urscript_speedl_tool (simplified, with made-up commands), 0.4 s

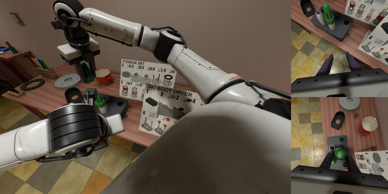R -282 272 413, -27 94 18, 55 0 83, 45. L -147 375 176, -16 91 39, 93 0 37, 54. Base. Head -42 45. Camera 547, 0 71 71, 100 0 0

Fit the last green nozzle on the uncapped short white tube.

right: speedl(in_tool([-0.019, -0.098, 0.181, 0.09, 0.00, -0.26]), a=5)
right: rq_move(195)
left: speedl(in_tool([0.000, 0.000, 0.000, 0.00, 0.00, 0.00]), a=5)
left: rq_move(148)
set_base([0.000, 0.000, 0.000])
set_head([0.00, 0.00])
